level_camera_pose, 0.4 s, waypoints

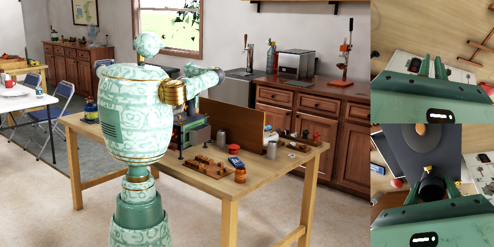R 34 604 2223, 0 100 -1, -77 0 64, 55. L -244 732 2382, 0 100 0, -76 0 65, 14. Base. Camera 872, 0 31 95, 100 0 0
R508651806500600499423500564055 L439683846500600500424500565014 B500500500

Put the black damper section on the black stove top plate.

R508656806500600499423500564045 L439683845
